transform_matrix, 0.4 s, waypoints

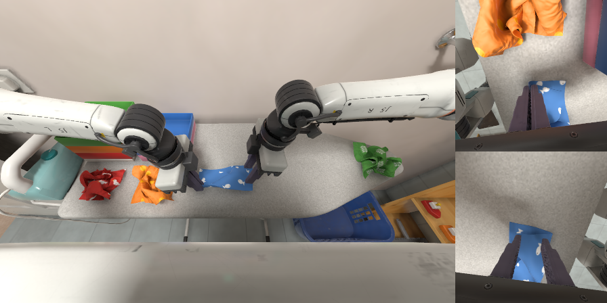R 355 -66 924, 2 18 -98, -100 -1 -2, 39. L 321 88 902, 1 -21 -98, 100 0 0, 3. Base. Head 0 55. Camera 142 0 1339, 57 0 -82, 0 -100 0
right matrix: 0.014 -1.000 0.022 0.355 -0.983 -0.010 0.183 -0.066 -0.183 -0.024 -0.983 0.924; gripper: 0.039
left matrix: -0.004 1.000 0.005 0.321 0.978 0.005 -0.208 0.088 -0.208 0.004 -0.978 0.902; gripper: 0.003
base: 0.000 0.000 0.000
head: 0.001 0.959

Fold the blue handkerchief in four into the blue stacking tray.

right matrix: 0.000 -0.999 0.036 0.322 -0.984 0.007 0.180 -0.059 -0.180 -0.036 -0.983 0.916; gripper: 0.036
left matrix: 0.003 1.000 -0.005 0.322 0.978 -0.004 -0.209 0.087 -0.209 -0.005 -0.978 0.902; gripper: 0.000
head: -0.001 0.958
